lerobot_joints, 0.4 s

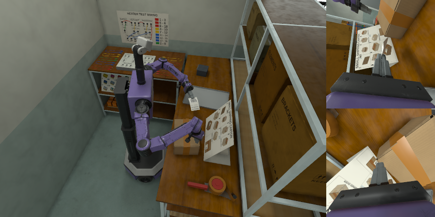R joints 92 89 101 114 -50 -110 5, 451 -403 179, 18 7 -98, -82 55 -12, 0. L joints 59 64 113 128 -77 -27 77, 463 31 187, 34 -89 -31, -12 29 -95, 0. Torso joints 789. Base. Camera 225 -1143 1276, -1 69 -72, 100 0 -1
{"right_j1.pos": 91.7, "right_j2.pos": 88.6, "right_j3.pos": 101.4, "right_j4.pos": 114.2, "right_j5.pos": -49.9, "right_j6.pos": -110.5, "right_j7.pos": 5.3, "right_grip.pos": 0, "left_j1.pos": 59.1, "left_j2.pos": 63.9, "left_j3.pos": 112.9, "left_j4.pos": 128.2, "left_j5.pos": -76.8, "left_j6.pos": -27.2, "left_j7.pos": 76.9, "left_grip.pos": 0, "t1.pos": 789.0, "forward.pos": 0.0, "left.pos": 0.0, "turn_left.pos": 0.0}

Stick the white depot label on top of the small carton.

{"right_j1.pos": 94.1, "right_j2.pos": 85.3, "right_j3.pos": 102.5, "right_j4.pos": 119.4, "right_j5.pos": -48.0, "right_j6.pos": -112.5, "right_j7.pos": 35.6, "right_grip.pos": 1, "left_j1.pos": 61.1, "left_j2.pos": 40.8, "left_j3.pos": 107.6, "left_j4.pos": 118.5, "left_j5.pos": -90.2, "left_j6.pos": -25.8, "left_j7.pos": 83.6, "left_grip.pos": 0, "t1.pos": 788.5, "forward.pos": 0.0, "left.pos": 0.0, "turn_left.pos": 0.0}
